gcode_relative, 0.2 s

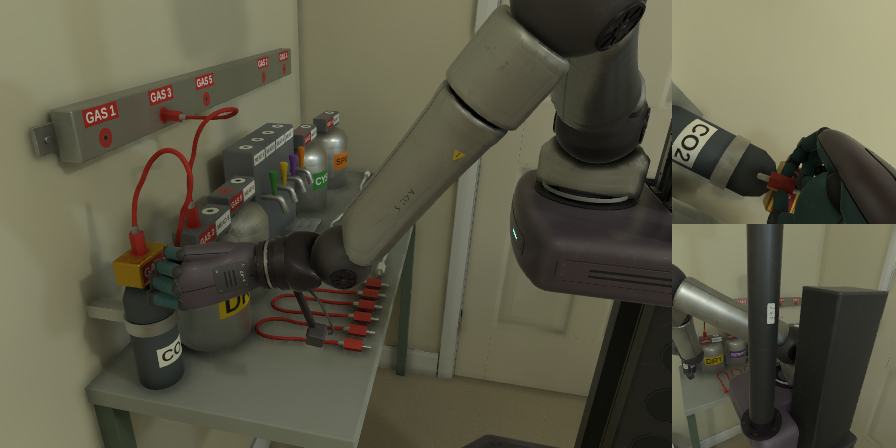R 594 268 173, 88 -42 -20, 44 90 2, 5, tips 17 31 107, 18 59 109, 6 44 74, -10 40 66, -21 39 60. Base. Camera 239 761 508, 23 -88 -41, -97 -26 0

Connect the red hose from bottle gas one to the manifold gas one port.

G91 G1 X-1.6 Y0.8 Z2.5 A0.0 B0.0 C0.0 S0.0
M100 (thumb) 0.9 5.9 -3.7
M100 (index) 0.9 -5.6 -5.1
M100 (middle) 0.0 0.0 -3.1
M100 (ring) 0.1 -0.1 -3.2
M100 (little) 0.7 -0.9 -1.8
